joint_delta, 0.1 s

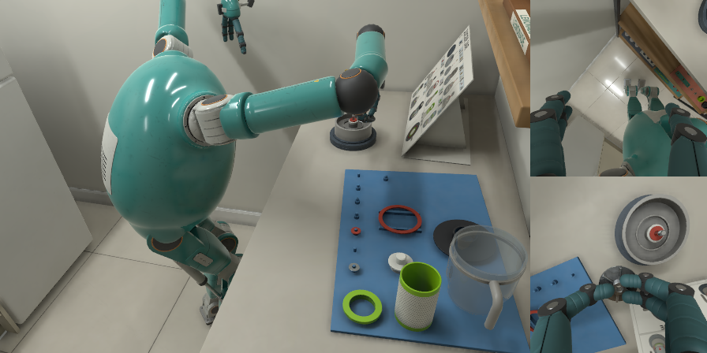R joints 117 69 -81 98 105 -90 19, 515 -202 129, -1 0 -100, 81 58 -1, 7, tips 0 -14 129, 12 10 131, -12 12 131. L joints 154 95 -87 131 -45 101 -19, 287 236 278, 0 0 -100, 0 -100 0, 126, tips 0 75 145, 12 -74 147, -12 -74 147. Torso joints 416. Base. Camera -142 -1112 767, 27 75 -60, 91 -40 -9

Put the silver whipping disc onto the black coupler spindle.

R530422493452510495538493t500506497i500495497m500495497 L500500500500500499500500 B500500500
